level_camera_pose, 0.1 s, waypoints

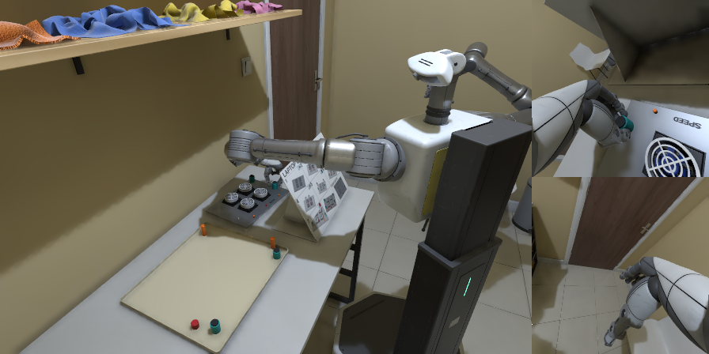R 783 457 1490, 0 100 0, -46 0 89, 104, tips 9 -10 133, 25 112 135, 7 113 135, -11 113 131. L 7 776 1310, 0 100 0, -95 0 -30, 22, tips 15 -29 134, 26 -67 136, 7 -68 136, -11 -43 71. Base. Camera 819, -2 49 87, 100 5 0
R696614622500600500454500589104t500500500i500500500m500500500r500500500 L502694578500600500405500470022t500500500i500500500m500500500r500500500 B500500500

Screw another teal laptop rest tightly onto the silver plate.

L502694578500600500402500520005t502481495i499508496m500507496r500500495
